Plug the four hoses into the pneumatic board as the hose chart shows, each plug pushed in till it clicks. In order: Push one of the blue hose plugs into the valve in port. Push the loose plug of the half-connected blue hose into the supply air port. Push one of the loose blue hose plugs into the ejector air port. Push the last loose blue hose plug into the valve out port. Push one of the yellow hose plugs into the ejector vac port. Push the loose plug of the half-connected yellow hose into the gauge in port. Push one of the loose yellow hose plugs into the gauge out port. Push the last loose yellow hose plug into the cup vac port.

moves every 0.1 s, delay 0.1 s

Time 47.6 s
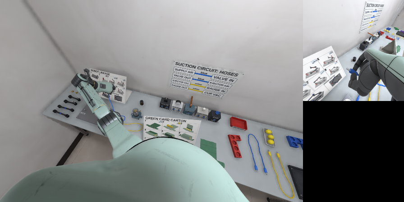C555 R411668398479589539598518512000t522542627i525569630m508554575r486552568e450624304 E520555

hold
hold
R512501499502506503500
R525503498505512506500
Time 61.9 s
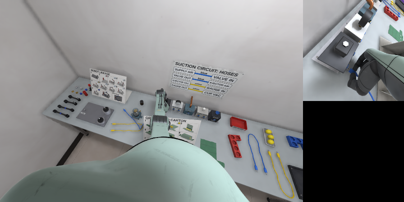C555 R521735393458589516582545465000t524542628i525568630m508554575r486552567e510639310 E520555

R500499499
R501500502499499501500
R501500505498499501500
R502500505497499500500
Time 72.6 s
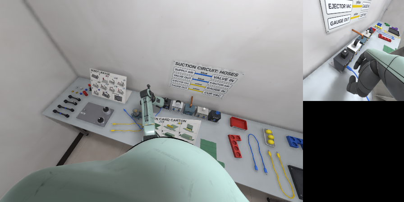C555 R509707392488594533599515493014t522533629i523580630m508552589r487548579e499654287 E520555

R440487499504480487500
R439495499502479490500
R438500500501478493500
R439503500500478495500
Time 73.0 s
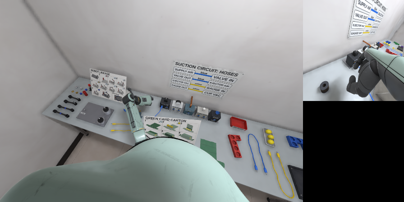C555 R483701391496594535597495524014t522533629i523580630m508552589r487548579e490656281 E520555

R440504500499478496500
R439506500497478496500
R439508500496478496500
R443510501495480496500
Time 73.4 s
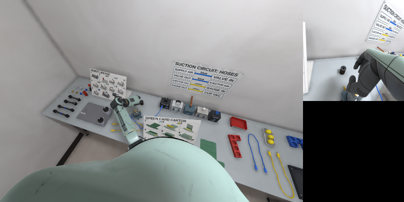C555 R456704391492595530583490554014t522533629i523580630m508552589r487548579e483655280 E520555

R450512502495482496500
R460511502495485498500
R472510501496489499500
R483506500497493499500
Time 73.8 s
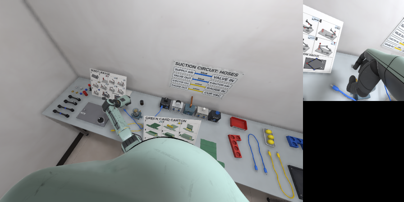C555 R437709391492597521567490574014t522533629i523580630m508552589r487548579e475651284 E520555

R493502500499497500500
hold
hold
hold
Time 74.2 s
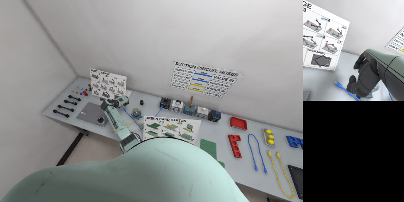C555 R433710391492598519564491577014t522533629i523580630m508552589r487548579e473650285 E520555

hold
hold
R500504500e501505500
R501512500e501512500
R501519500e500518500
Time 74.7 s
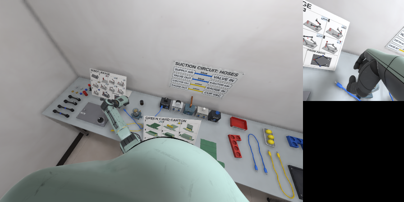C555 R433710391491598519564491577014t522533629i523580630m508552589r487548579e473650285 E520555

R500524500e500520500
R500526500e500520500
R500522500e500520500
R500519501e500520500
